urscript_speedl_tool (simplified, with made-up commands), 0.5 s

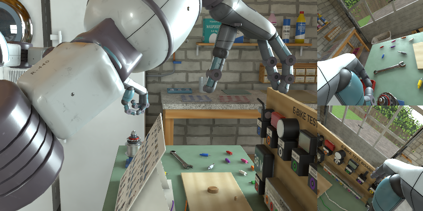R 169 112 731, 0 100 0, 98 0 19, 119, tips 21 -14 152, 30 130 154, 6 130 155. L -92 368 1530, -1 100 0, -80 -1 -60, 0, tips 24 -46 134, 28 -65 135, 9 -55 93. Base. Camera 584, 0 21 98, 100 -1 0

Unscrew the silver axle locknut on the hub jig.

right: speedl(in_tool([0.000, 0.000, 0.000, 0.00, 0.00, 0.00]), a=5)
right: rq_move(0)
right: set_thumb([0.000, 0.000, 0.000])
right: set_index([0.000, 0.000, 0.000])
right: set_middle([0.000, 0.000, 0.000])
left: speedl(in_tool([-0.006, -0.005, 0.078, 0.00, 0.01, 1.33]), a=5)
left: rq_move(254)
left: set_thumb([0.000, -0.003, -0.001])
left: set_index([0.000, 0.005, -0.002])
left: set_middle([0.000, 0.000, -0.007])
set_base([0.000, 0.000, 0.000])
